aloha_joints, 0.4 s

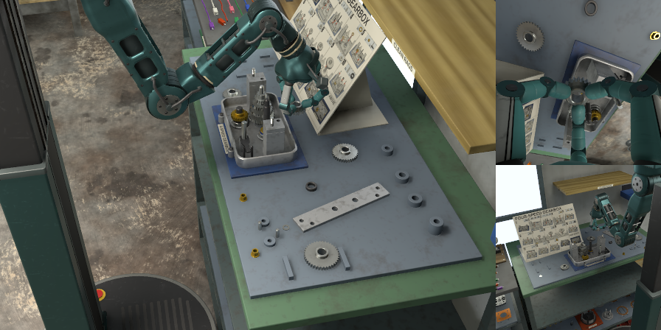R joints -5 13 117 -10 -91 -169, 483 17 1023, 1 0 -100, -99 17 -1, 22, tips 0 -20 135, 16 9 136, -17 10 136. Torso joints 800. Base. Camera 151 -1169 1941, 14 73 -66, 98 -19 -1
[-0.091, 0.229, 2.051, -0.170, -1.591, -2.947, 0.15, 0.000, -0.020, 0.135, 0.016, 0.009, 0.136, -0.017, 0.010, 0.136, 0.800, 0.000, 0.000, 0.000]

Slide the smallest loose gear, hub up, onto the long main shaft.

[-0.274, 0.143, 2.166, -0.164, -1.628, -2.946, 0.05, 0.000, -0.009, 0.128, 0.000, 0.000, 0.123, 0.000, 0.000, 0.123, 0.800, 0.000, 0.000, -0.001]
